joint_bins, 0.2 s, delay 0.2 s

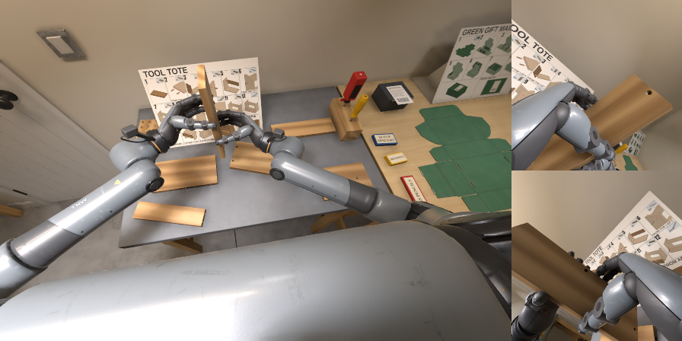R joints 10 39 -48 112 44 2 78, 506 37 241, -1 100 0, 100 1 1, 75, tips 16 0 125, 28 91 126, 6 92 125, -17 91 121. L joints 7 59 -40 125 45 4 93, 504 53 311, 1 -100 -1, -100 -1 2, 74, tips 16 -2 126, 28 -93 125, 6 -94 125, -17 -94 121. Torso joints 844. Base. Head -9 62. Camera 114 -10 699, 46 -7 -89, -16 -99 0

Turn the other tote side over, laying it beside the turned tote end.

128 128 128 128 128 128 128 210 128 123 127 128 131 128 128 130 128 128 130 128 128 128 128 128 128 128 128 159 128 128 128 128 128 128 128 128 128 128 128 128 128 128 128 128 128 128
